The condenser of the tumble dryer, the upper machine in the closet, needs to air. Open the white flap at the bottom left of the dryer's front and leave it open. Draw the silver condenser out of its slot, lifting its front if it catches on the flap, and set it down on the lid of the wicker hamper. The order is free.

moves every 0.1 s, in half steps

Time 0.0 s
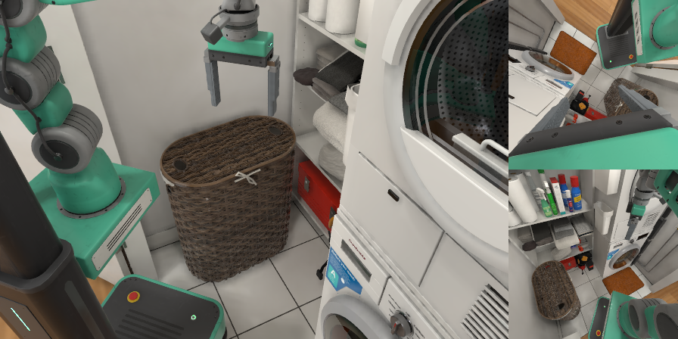C542 R493610419500600500406500534110e401550418

hold
R503502498499498498500
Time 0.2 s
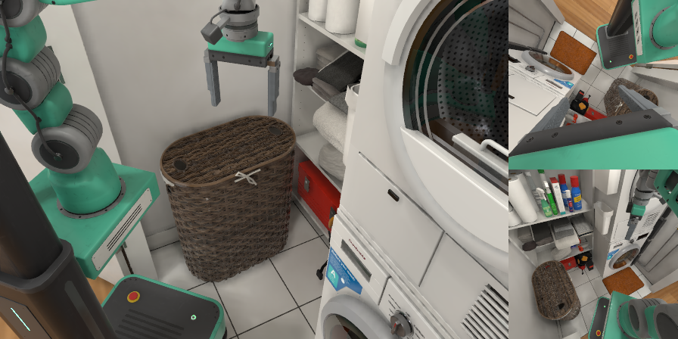C542 R493610419500600500406500534110e401550418

R510506494500492496491
R521512488499484491500
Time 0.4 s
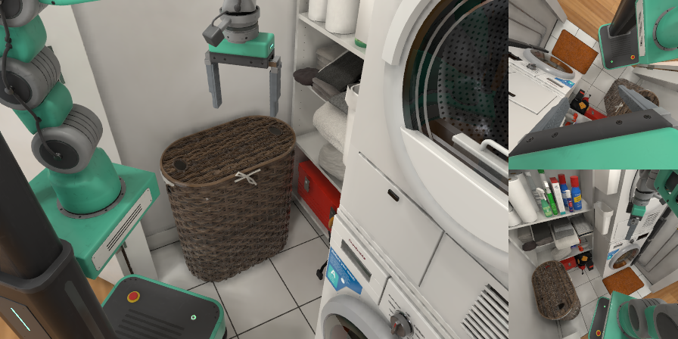C542 R495611418502600500405502530110e401550418

R533518481501476486484
R541524478502470483500
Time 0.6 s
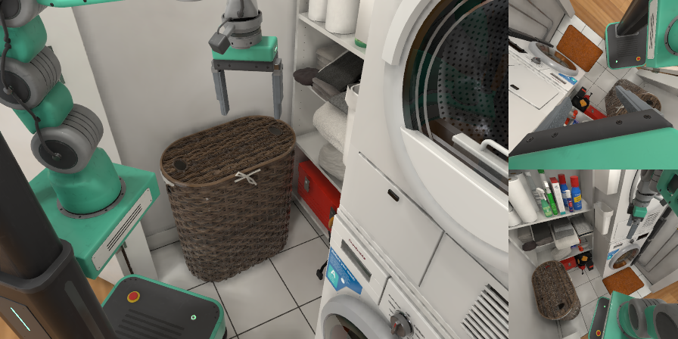C542 R498613416507600500403507521094e400550418

R546526475502468480489
R546526475504468479500
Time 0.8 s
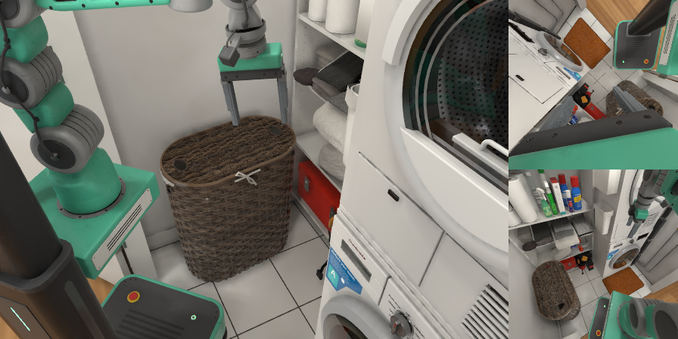C542 R503616413513599502401513510087e401550418

R546526475506468478493
R546526475506468478500
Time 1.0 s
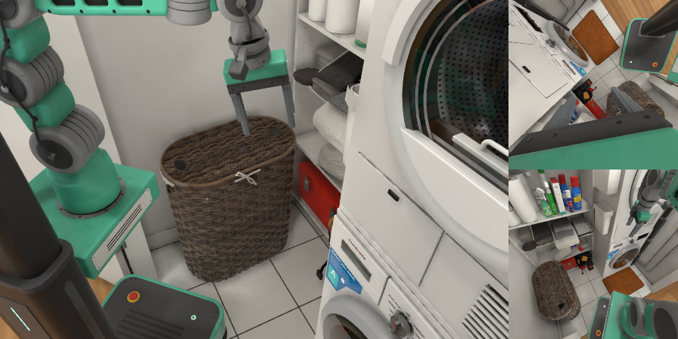C542 R507618411520598506402520499080e402551418

R547526477506470475492
R547526477508472474500
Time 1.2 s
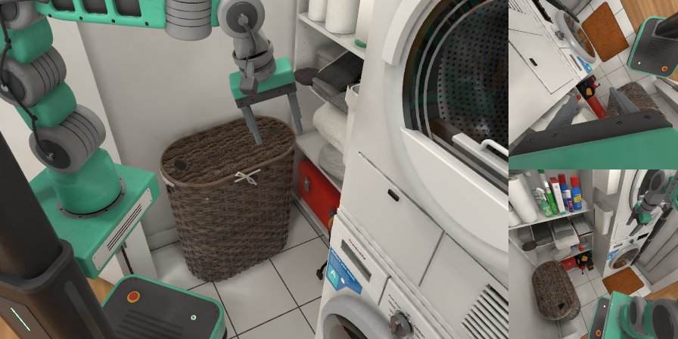C542 R512621409527596511405528490072e403551417

R547524477510472473493
R547524477510472473500
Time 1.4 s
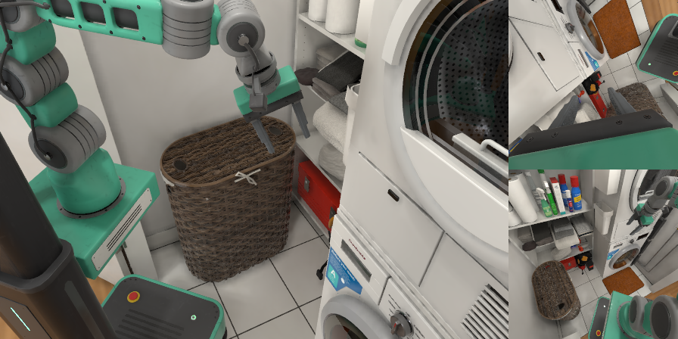C542 R516623407532593516408535483065e405551416

R547526477512474472493
R547524477511476471500
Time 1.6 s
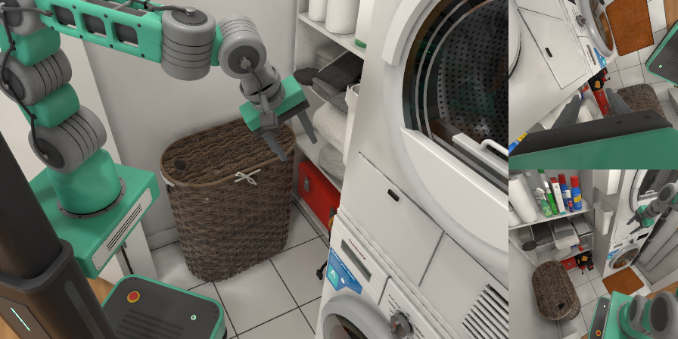C542 R522626404540588524415546475058e408552414

R549524476512478470493
R550524478514480469500
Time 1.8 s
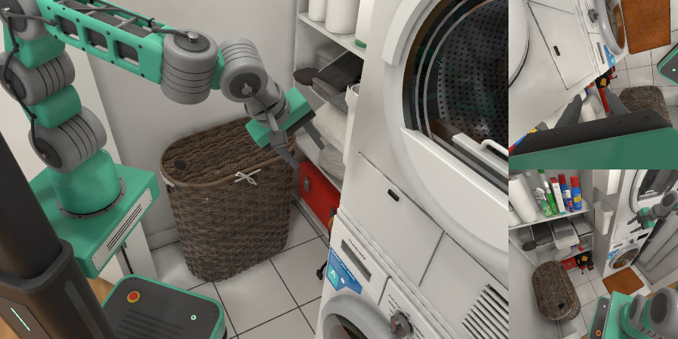C542 R527628402547583531422556471051e412553411

R548522479516482468495
R547522477515486466500
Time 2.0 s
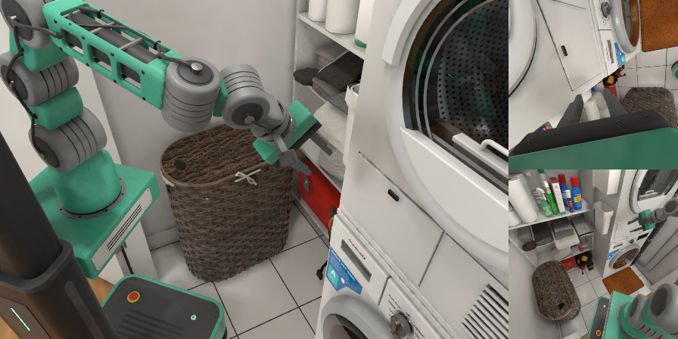C542 R532631400554575538431565469046e416555407

R549520476517488465500
R547522477517492465500
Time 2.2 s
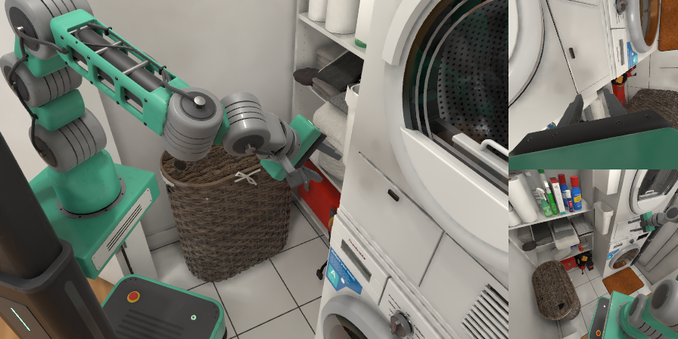C542 R536633397560566545440574470046e420557402

R548522474515494463500
R546520475515498463500
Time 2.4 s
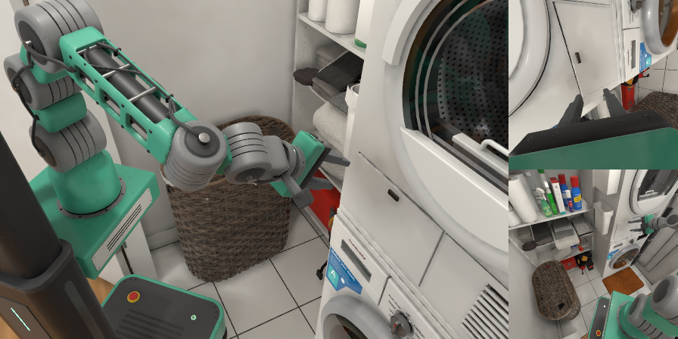C542 R541635395567556549451583473046e425561397

R546518475517500462500
R546518475518504464500
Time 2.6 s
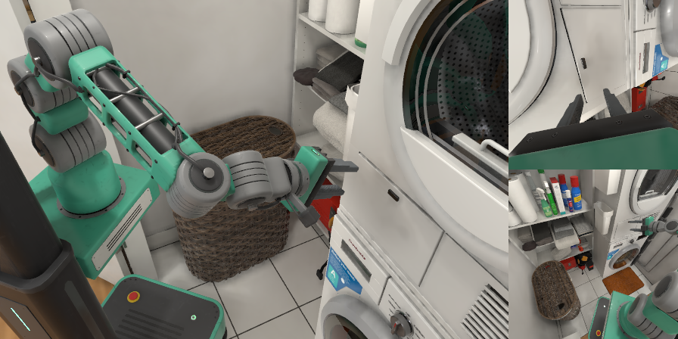C542 R546637392573544552462590479046e429565392

R545518474518506464500
R544518472517510465500
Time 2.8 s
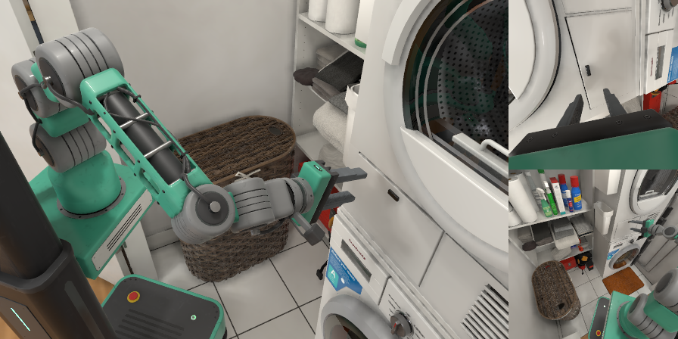C542 R550638390579532552472595485046e433571387

R544518472517514465500
R544518472515516466500
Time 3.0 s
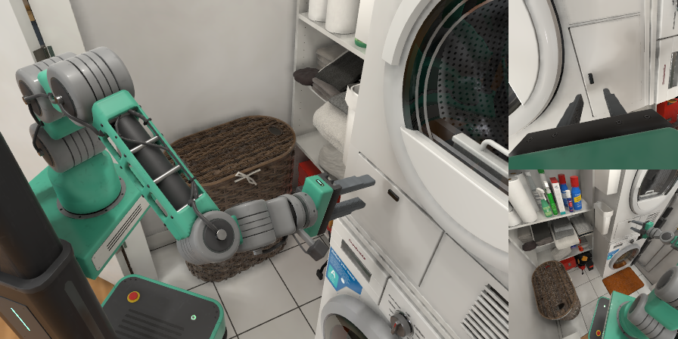C542 R555640387585519550483598491046e437576383

R540516474514516469500
R534514478513516474500
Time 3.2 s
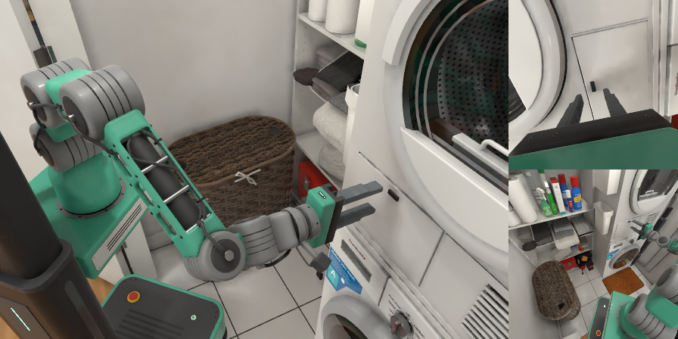C542 R558642384588508546493600496046e440583380

R523510484509512481500
R511506491506508487500
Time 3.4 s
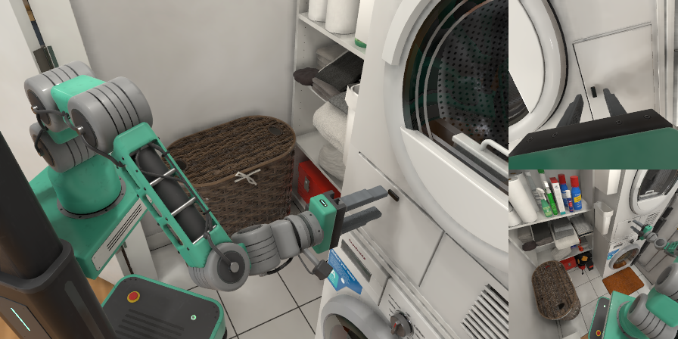C542 R560642383590502543498600499046e443587379

hold
R503502501
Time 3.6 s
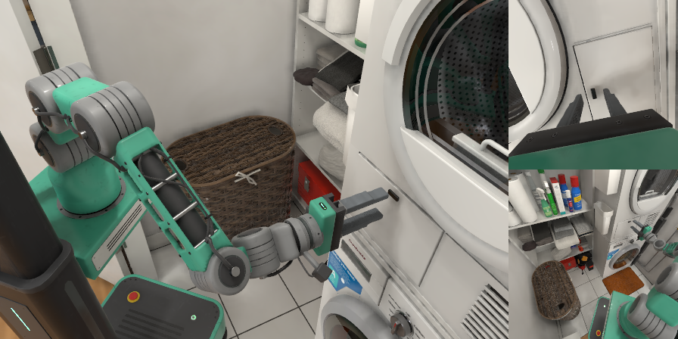C542 R561643382591500542500600500046e443589378

hold
hold
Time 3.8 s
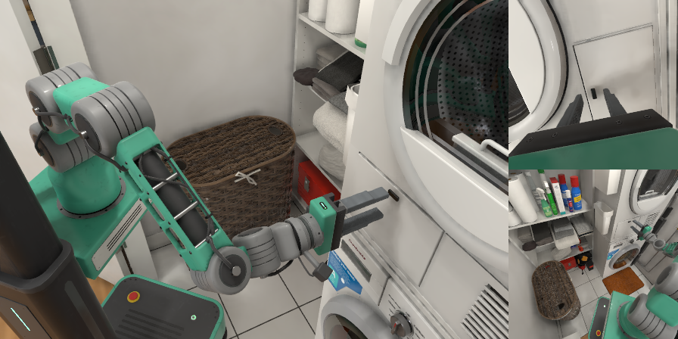C542 R561643382591500542500600500046e443589378

R500500500500500500478
R502500503
R506500506
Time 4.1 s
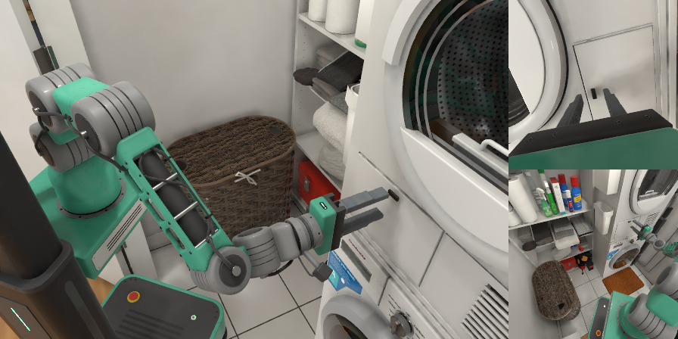C542 R561643382591500542500600500046e444589378

R510500508
R511502507
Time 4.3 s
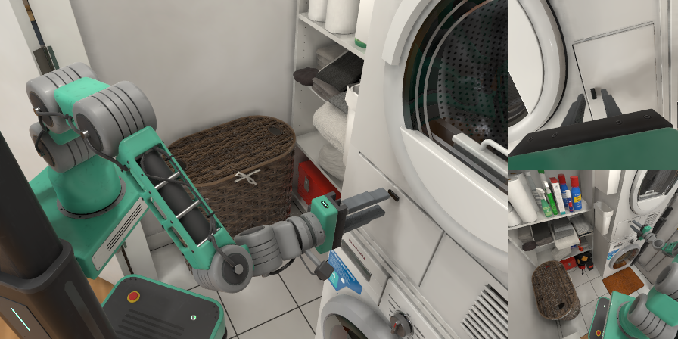C542 R562643383591500542500600500036e444589379

R510502506
R509502507
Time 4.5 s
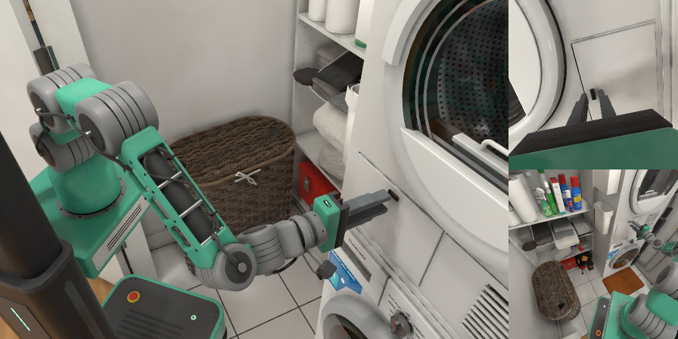C542 R563643384591500542500600500024e445589379

R509500507
R511500507
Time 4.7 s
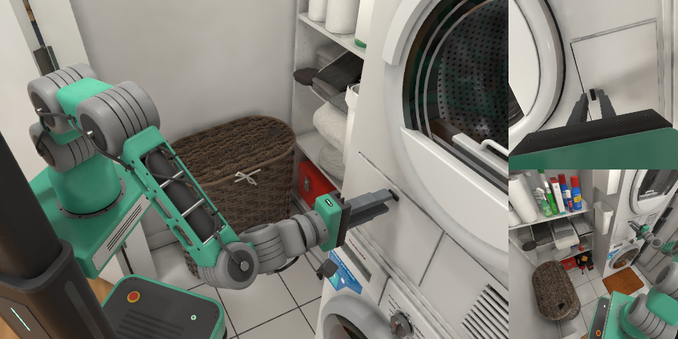C542 R564643384591500542500600500024e445589379

R512500505
R510500506
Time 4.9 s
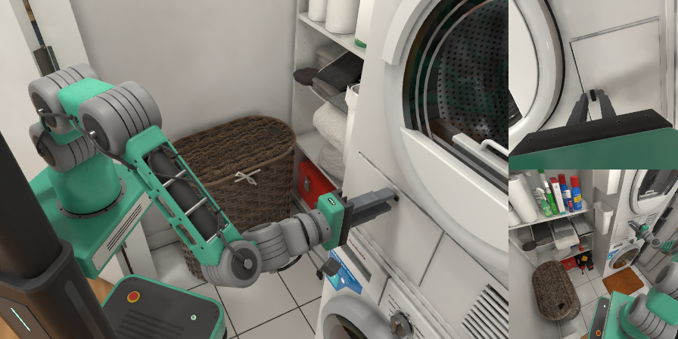C542 R565643385591500542500600500024e446590380

R510500506
R510500506
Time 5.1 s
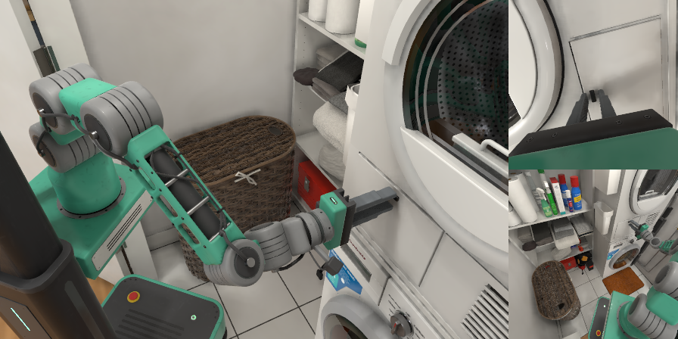C542 R566643386591500542500600500024e446590380

R512500505
R512500505
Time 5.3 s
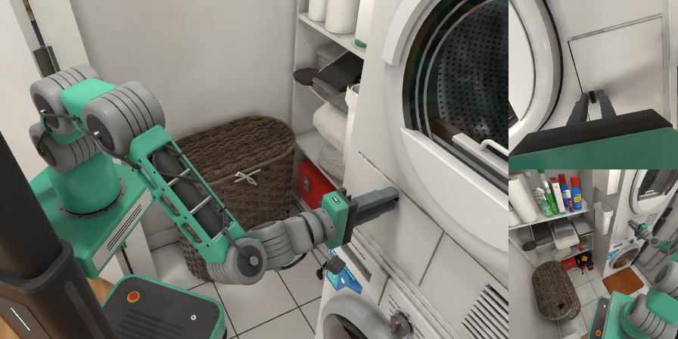C542 R567643386591500542500600500024e447590380

R510500506
R510500506
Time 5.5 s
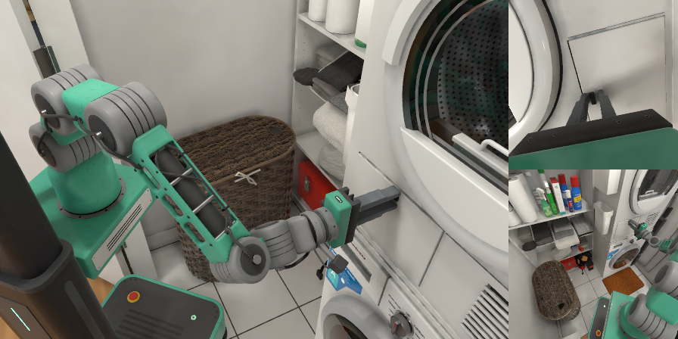C542 R568643387591500542500600500024e447590380

R500500500
R500500500
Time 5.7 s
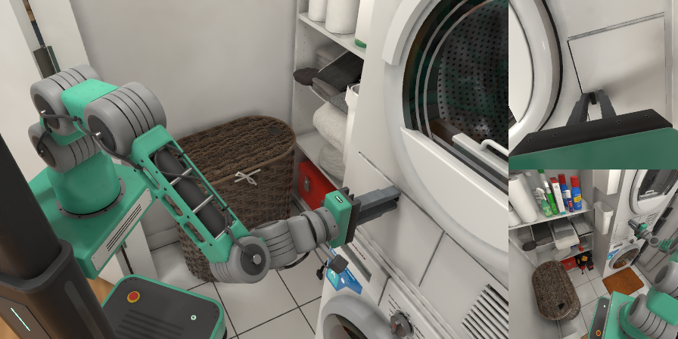C542 R568643387591500542500600500024e447590380

hold
hold
